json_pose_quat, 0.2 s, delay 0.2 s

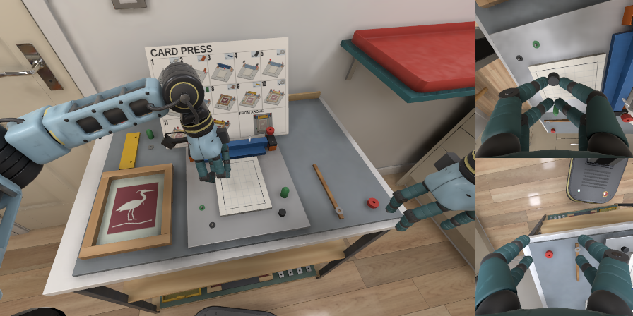R 336 -325 152, 0 1 -100, -13 99 1, 70, tips 19 -43 131, 19 43 131, -19 43 131, -19 -43 131. L 425 76 123, -7 -23 -97, 100 4 -8, 13, tips 18 14 131, 19 -15 131, -19 -8 129, -19 8 129. Base. Head 5 50. Camera 130 6 534, 64 6 -77, 9 -100 0
{"right": {"position": [0.336, -0.325, 0.152], "rotation": [0.002, 0.064, -0.998, -0.003], "gripper": 0.070, "thumb": [0.019, -0.043, 0.131], "index": [0.019, 0.043, 0.131], "middle": [-0.019, 0.043, 0.131], "ring": [-0.019, -0.043, 0.131]}, "left": {"position": [0.425, 0.076, 0.123], "rotation": [0.056, 0.685, 0.718, -0.108], "gripper": 0.013, "thumb": [0.018, 0.014, 0.131], "index": [0.019, -0.015, 0.131], "middle": [-0.019, -0.008, 0.129], "ring": [-0.019, 0.008, 0.129]}, "base": [0.000, 0.000, 0.000], "head": [0.090, 0.872]}

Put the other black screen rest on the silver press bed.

{"left": {"position": [0.348, 0.067, 0.095], "rotation": [0.070, 0.767, 0.630, -0.102], "gripper": 0.000, "thumb": [0.018, 0.010, 0.129], "index": [0.019, -0.009, 0.129], "middle": [-0.019, -0.007, 0.129], "ring": [-0.019, 0.007, 0.128]}}
